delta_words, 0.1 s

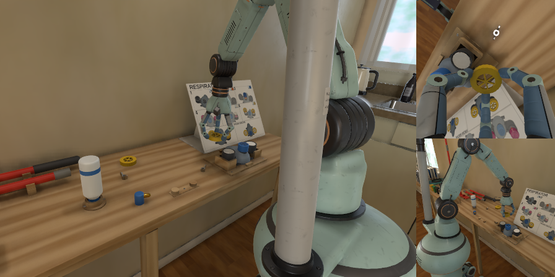R 55 324 828, -1 100 -1, -80 0 60, 51, tips 0 -33 146, 30 17 146, -28 16 146. Base. Camera 438, 3 38 92, 100 -8 0

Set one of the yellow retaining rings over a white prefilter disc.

R right 48 up 6 away 19 tipaway 0 close 15t500518494i477486491m521487491 B500500500
